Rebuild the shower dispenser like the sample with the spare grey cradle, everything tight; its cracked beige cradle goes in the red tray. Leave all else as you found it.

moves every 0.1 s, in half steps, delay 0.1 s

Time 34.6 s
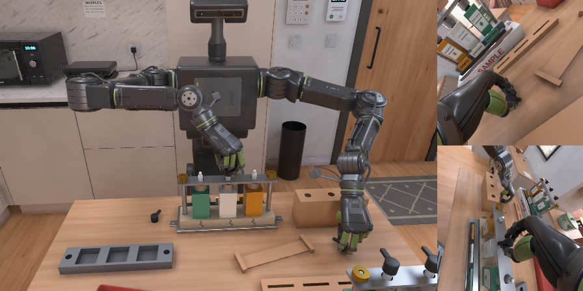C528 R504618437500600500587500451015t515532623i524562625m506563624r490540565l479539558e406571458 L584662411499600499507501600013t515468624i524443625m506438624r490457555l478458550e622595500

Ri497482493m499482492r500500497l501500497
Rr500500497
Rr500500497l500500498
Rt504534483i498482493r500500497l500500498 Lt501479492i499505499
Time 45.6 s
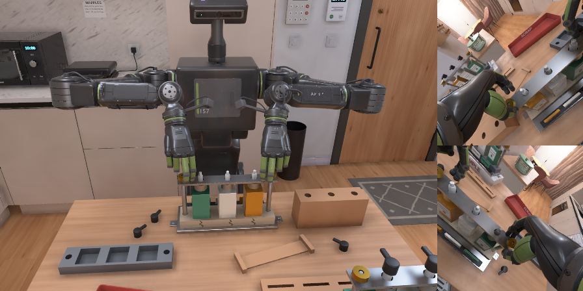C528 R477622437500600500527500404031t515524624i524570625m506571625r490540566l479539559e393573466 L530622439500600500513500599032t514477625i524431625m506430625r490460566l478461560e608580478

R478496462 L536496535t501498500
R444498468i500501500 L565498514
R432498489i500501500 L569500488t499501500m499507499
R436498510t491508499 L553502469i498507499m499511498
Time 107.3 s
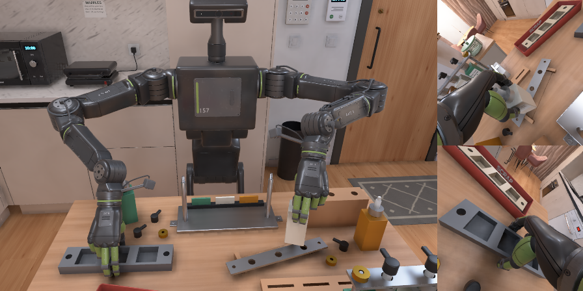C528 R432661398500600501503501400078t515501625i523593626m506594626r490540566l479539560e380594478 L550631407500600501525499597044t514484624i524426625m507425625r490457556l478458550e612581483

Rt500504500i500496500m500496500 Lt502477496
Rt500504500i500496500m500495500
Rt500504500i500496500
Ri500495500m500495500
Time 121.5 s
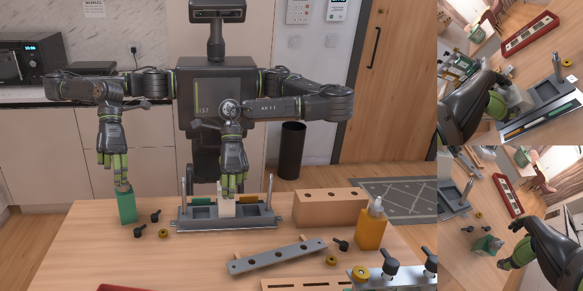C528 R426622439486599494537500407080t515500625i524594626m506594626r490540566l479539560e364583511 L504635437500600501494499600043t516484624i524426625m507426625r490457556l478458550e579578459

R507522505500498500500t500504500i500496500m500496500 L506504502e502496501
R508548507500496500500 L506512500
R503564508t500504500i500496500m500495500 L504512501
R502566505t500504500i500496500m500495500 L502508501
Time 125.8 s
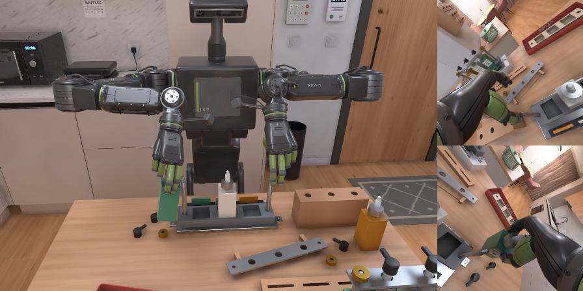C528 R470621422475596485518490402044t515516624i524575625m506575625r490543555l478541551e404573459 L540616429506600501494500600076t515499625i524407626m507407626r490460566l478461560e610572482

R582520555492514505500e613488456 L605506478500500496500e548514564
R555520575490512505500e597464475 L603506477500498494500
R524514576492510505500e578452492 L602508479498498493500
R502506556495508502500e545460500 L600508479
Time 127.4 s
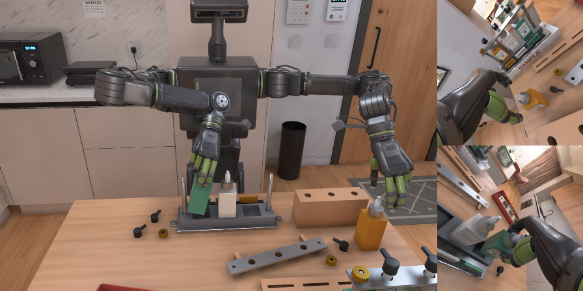C528 R486627439469593481508483402044t515516624i524575625m506575625r490543555l478541551e428565453 L603622415515599501492500600076t515499625i524407626m507407626r490460566l478461560e626581508

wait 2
R495498502 L493496502
R494498504 L492496503
hold
R497496503 L497496503
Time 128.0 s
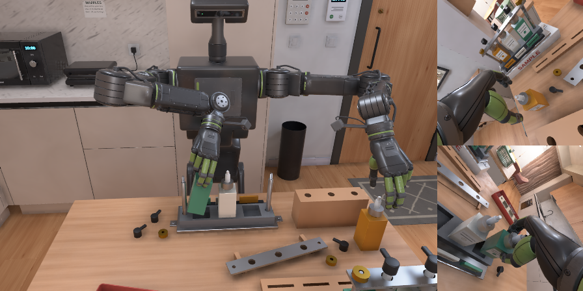C528 R486627439469593481508483402044t515516624i524575625m506575625r490543555l478541551e428565453 L603622415515599501492500600076t515499625i524407626m507407626r490460566l478461560e626581508

hold
hold
R500500504500498496500e497496501
R505504508499494487500e489482506
R505506510499492487500e491484507
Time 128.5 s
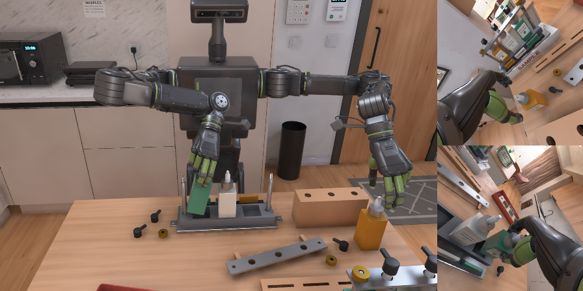C528 R486627439470593481508483402044t515516624i524575625m506575625r490543555l478541551e427565453 L603621415515599501492500600076t515499625i524407626m507407626r490460566l478461560e626581508

R502506507e497496501
R505504508e508502497
R514502514e527494497
R508500507505500493500e503492503 L499498502
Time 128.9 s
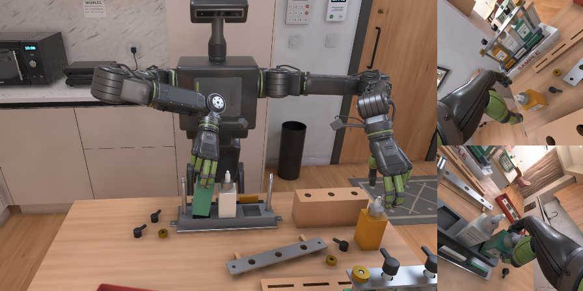C528 R487629440476595480510482402044t515516624i524575625m506575625r490543555l478541551e427563454 L602621415515599501492501600076t515499625i524407626m507407626r490460566l478461560e626581508

R490500492515500484500e451502509
R476502480523500479500
R471506476526500478500 L493496502501500498500
R477508482519500484500
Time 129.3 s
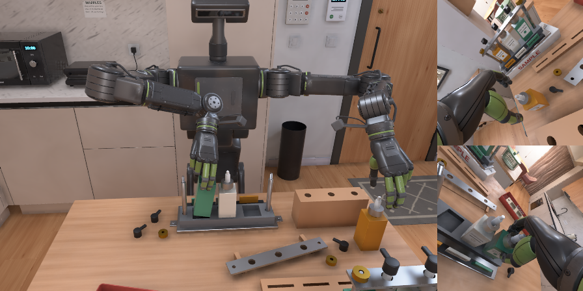C528 R487630438487599491509492401044t515516624i524575625m506574625r490543555l478541551e414565456 L603621415515599501492500600076t515499625i524407626m507407626r490460566l478461560e626580508

R488504491509500493500
R498500499
hold
R499498504 L499496504
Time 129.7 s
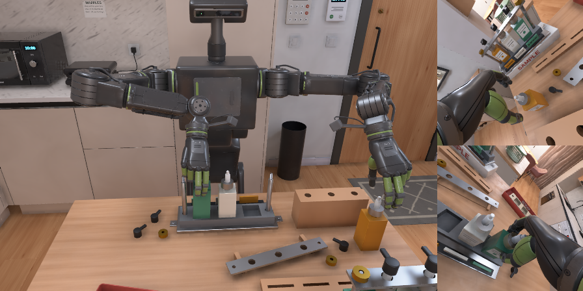C528 R485632436492600498509498400044t515516624i524575625m506574625r490543555l478541551e411566457 L603622415516599501492500600076t515499625i524407626m507407626r490460566l478461560e626581508

hold
hold
hold
R497504501 L499522502500502500500t500496500i500504500m499505500
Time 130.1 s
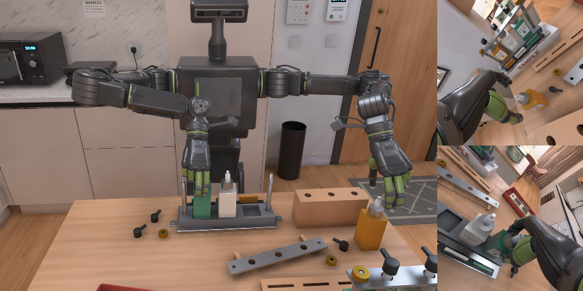C528 R485632436492600497509498400044t515516624i524575625m506574625r490543555l478541551e411566457 L603621415516599501492500600076t515499625i524407626m507407626r490460566l478461560e626581508

R496512500 L500548500
R496512500 L499564502t500496500i500504500m500505500
R497508501 L497566501t500496500i500505500m500505500e500510500
L497556503t500496500m500505500
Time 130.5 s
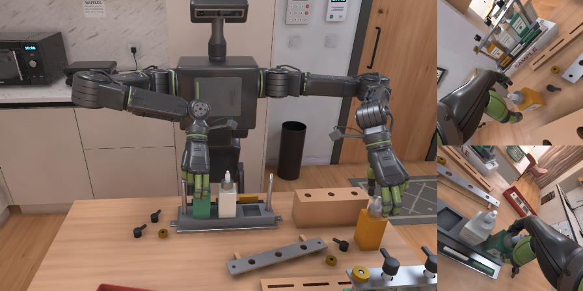C528 R484635436492600498509498400044t515516624i524575625m506574625r490543555l478541551e411568457 L603631415516599501493500600069t515495625i524411625m506412626r490460566l478461560e626583508

L497538503t500496500i500505500m500505500
L497526503t500496500i500505500m500505500
L499512502t500496500i500505500m500505500
L499504502t500496500i500505500m500505500
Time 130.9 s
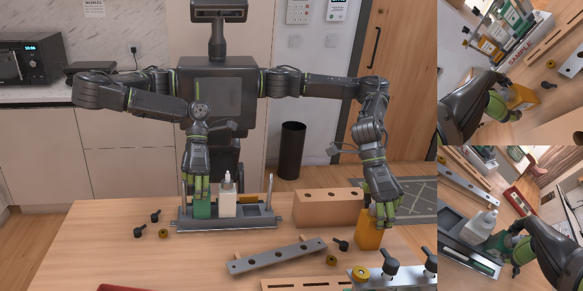C528 R484635436492600497509498400044t515516624i524575625m506574625r490543555l478541551e411568457 L603641415516599501493500600057t515490625i524418626m506419626r490460566l478461560e626585507

Lt500496500i500505500m500505500
Lt500496500i500505500m500501500
Lt500496500i500505500
Lt499500500i500501500m500501500
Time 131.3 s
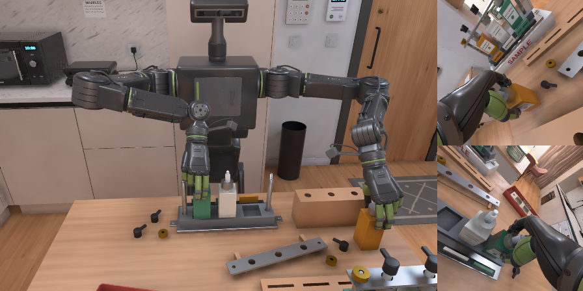C528 R484635436492600497509498400044t515516624i524575625m506574625r490543555l478541551e411568457 L603642415516599501493500600048t515486625i524423626m506422626r490460566l478461560e626585507

Lt500492499i499504499m500506499r500500499l501500499
Lt501484497i499508498m500510497r500500497l501500497
Lt502478496i499511498m500511497
Lr500500497l501500497
Lt501478496i499512498m500512497r500500497l501500497
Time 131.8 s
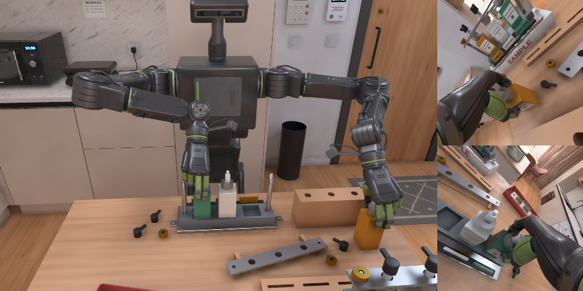C528 R484635436492600497509498400044t515516624i524575625m506574625r490543555l478541551e411568457 L603642415516599501493500600044t515484624i524425625m506425625r490460563l479461557e626585507

hold
Lr500500497l500500498
R497500503t501517497i499492499m500492498 L497494501m499511497r500499497l500500498
Rt500506500i500497500m500497500 L497490501
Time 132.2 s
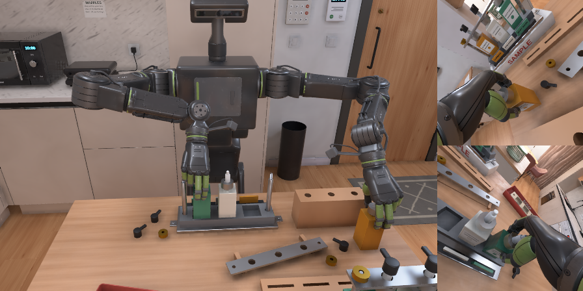C528 R484635436492600497509498400044t515516624i524575625m506575625r490543555l478541551e411568457 L603642415516599501493500600044t515484624i524426625m507425625r490460559l479461554e626585507

R497498503t500499500i500501500m500501500 L497484501r500499498l500499498
R499496504t500497500i500503500m500503500 L497470503
R499494502t500496500i500505500m500505500 L492456503
R497482501t500491500i500511500m500511500r500498504l500499504 L464446510496502499500t502477495r500499499l500499499
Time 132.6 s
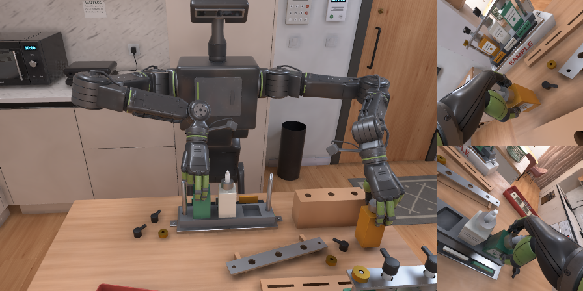C528 R484635436492600498509498400051t515512625i524578625m506578626r490543555l478542551e411568457 L603637415516599501493500600044t515484624i524426625m506426625r490459557l479460552e626584508

R497468503t500494500i500508500m500509500r500499503l500499503 L433446517495500496500
R497442503t500497500m500505500r500498507l501498506 L411450519496500494500
R491426501r500499504l500499503 L404458517496500494500r499499499l500499499e483480459
R465442491501492498500t500501500 L399466511496500494500e476476446
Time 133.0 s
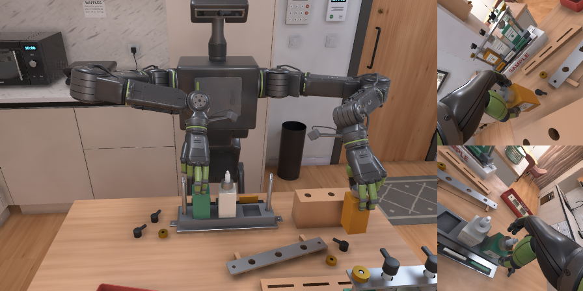C528 R484624436492600497509498400064t515507625i524586625m506586626r490540562l478539556e409562460 L586627418519598497493504600043t516484624i524425625m506425625r490458557l478459551e624581502

R436478484501486496500r500500502l500500502 L398474508496500494500e469480437
R420516480501482496500 L393480504494500493500e461484429
R415546480501480496500r500500502 L391488505496500494500e450486423
R422560481502480494500r500500502l501500502 L395494507496500494500e442486422
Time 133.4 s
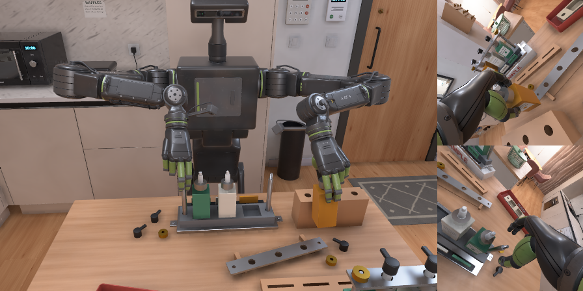C528 R468626431495600498521499402064t515507625i524586625m506586626r490540564l478539558e390568471 L563623419524597494493508599043t516484624i524425625m506425625r490458556l478458551e615577487

R427564483501480496500r500500502 L398498508495500496500e433490423
R429568483501480496500 L399506512495500496500e424494424
R431568484501480496500 L400508520496500494500e418494428
R431568484501480496500 L404510532494500493500e416498435
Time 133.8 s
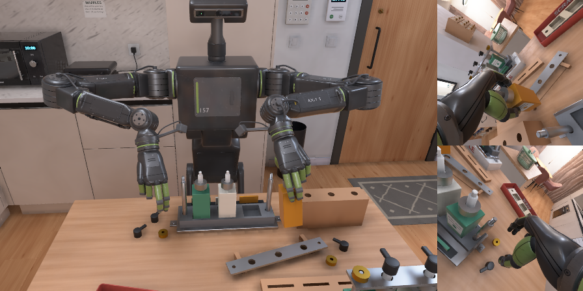C528 R452641427498600499536500407064t515507625i524586625m506586626r490540566l479539560e376578483 L541625421528596491493511599043t516484624i524425625m506425625r490458556l478458551e599575471

R434564483501482496500 L410510545493500495500e416500444
R441556486501484496500 L424510563495500496500e420486456
R455544489501488498500 L442506578496500494500e424460469
R478522496500492500500 L465500579498500495500e436442484
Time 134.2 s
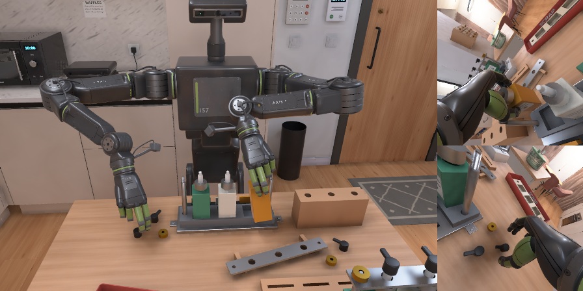C528 R440653424500600500546500411064t515507625i524586625m506586626r490540566l479539560e371582490 L525627431531594487494516599043t516484624i524425625m506425625r490458556l478458551e586574463

R496504500 L486496565497500497500t500478496r500499500e452442497
L498494538e474464501
Le491490501
hold
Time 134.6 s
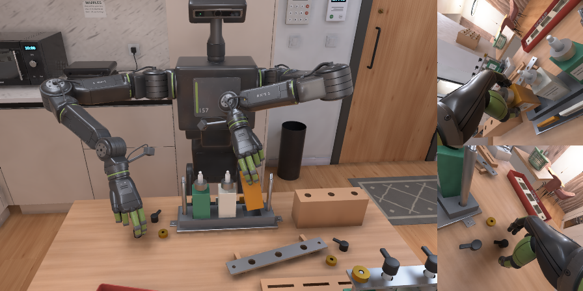C528 R438655423500600500548500412064t515507625i524586625m506586626r490540566l479539560e371583491 L521627442534593485494518598044t515484624i524426625m506425625r490457556l478458551e575563461

L502498501
hold
hold
hold
